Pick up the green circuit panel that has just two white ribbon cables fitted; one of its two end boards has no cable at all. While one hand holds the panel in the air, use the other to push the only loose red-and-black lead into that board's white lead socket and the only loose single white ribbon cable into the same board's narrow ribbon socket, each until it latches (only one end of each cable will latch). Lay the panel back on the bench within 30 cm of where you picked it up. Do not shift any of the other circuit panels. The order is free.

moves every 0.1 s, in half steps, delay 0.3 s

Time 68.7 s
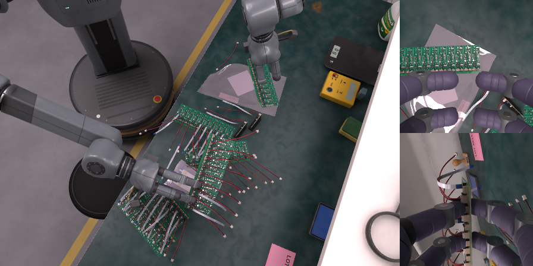C567 R497708292592528474481593532000t522494675i522509675m478510674r478494674e348657366 L555703390526596503513499401017t522518656i522482656m478482656r478517656e541678487

R476500525506476495500e498488503 L462538556499470504500
R471502531507472493500e489508498 L454542561499468504500
R469506532506470492500e487520494 L448542559498468506500
R470508530506472492500e488524492 L447544556498468506500
R472508530506472492500e491532492 L449544557498468506500
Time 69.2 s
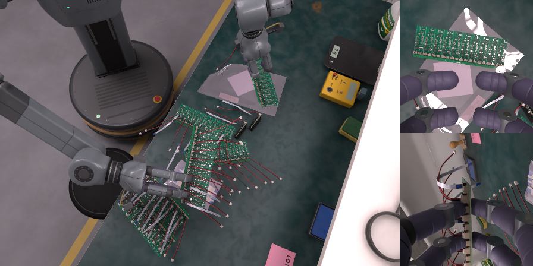C567 R491707299597525493479592532000t522494675i522509675m478510674r478494674e349651367 L546711403522597508535500406017t522518656i522482656m478482656r478517656e540676500

R474506531506472492500e494538491 L449544560498468506500
R472506530506472492500e496540492 L451542558498468506500
R472504530506472492500e498544492 L451542558498468506500
R475506526507474493500e502544494 L454540553498470506500
R485504514e503528495 L473524532499482504500
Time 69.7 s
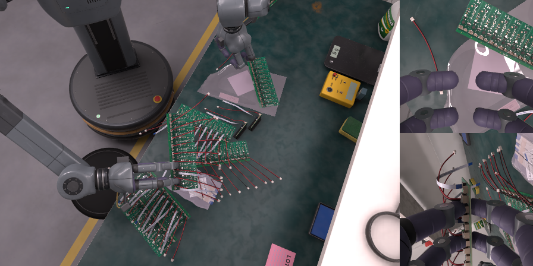C567 R483709308596518519477592531000t522494675i522509675m478510674r478494674e346659365 L532724420515598511562499422017t522518656i522482656m478482656r478517656e536668517

R498502503501496498500
hold
hold
hold
hold
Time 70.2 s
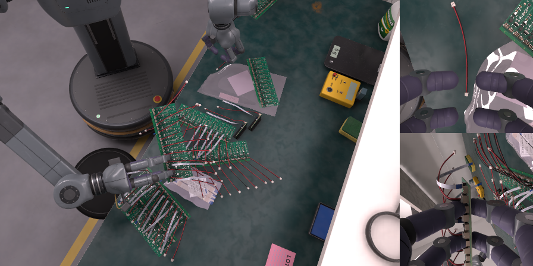C567 R480710312594514531476592531000t522494675i522509675m478510674r478494674e346665364 L525729427511599512573500431017t522518656i522482656m478482656r478517656e533664524

hold
L501500498
hold
R499498502
hold
Lt500498500i500501500m500501500r500499500
